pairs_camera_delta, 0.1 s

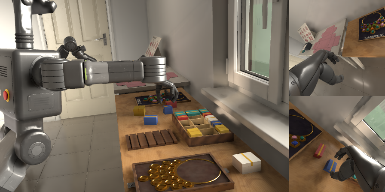R 111 21 1338, 9 96 28, 98 -13 13, 47, tips 15 15 125, 24 78 125, 6 78 126, -10 40 66, -21 39 59. L -312 -128 1609, 8 96 28, -72 25 -65, 47, tips 15 -16 125, 24 -78 125, 6 -78 126, -10 -40 66, -22 -39 59. Base. Camera 466, -8 -96 -28

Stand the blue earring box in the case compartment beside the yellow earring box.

R: position x=+1 y=+5 z=+1 rotation rx=-0.1 ry=-0.5 rz=-0.1 grip=+1 thumb thumb_x=+0 thumb_y=+0 thumb_z=+0 index index_x=+0 index_y=+0 index_z=+0 middle middle_x=+0 middle_y=+0 middle_z=+0 ring ring_x=+0 ring_y=+0 ring_z=+0 little little_x=+0 little_y=+0 little_z=+0 | L: position x=+0 y=+0 z=+0 thumb thumb_x=+0 thumb_y=+0 thumb_z=+0 index index_x=+0 index_y=+0 index_z=+0 ring ring_x=+0 ring_y=+0 ring_z=+0 little little_x=+0 little_y=+0 little_z=-1 | base forward=+0 left=+0 turn_left=+0.0
